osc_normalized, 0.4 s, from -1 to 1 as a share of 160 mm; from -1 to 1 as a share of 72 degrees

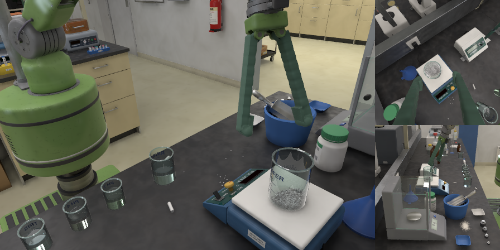R 303 -750 262, -17 -31 -94, -87 49 -1, 108. Camera -141 -1017 547, 54 68 -49, 76 -65 -7

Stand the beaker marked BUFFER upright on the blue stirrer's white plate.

[-0.086, 0.325, 0.123, 0.000, 0.000, 0.000, -0.54]
